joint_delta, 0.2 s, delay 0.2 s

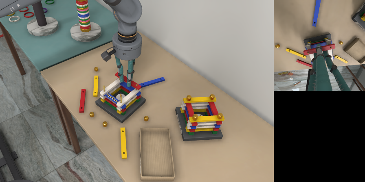R joints 15 -12 66 74 -12 46 -56, 667 -62 110, 1 0 -100, 66 -75 0, 27. Torso joints 862. Camera 256 -592 760, 45 51 -73, 78 -63 4

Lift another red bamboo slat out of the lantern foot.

R501499469510492527493491
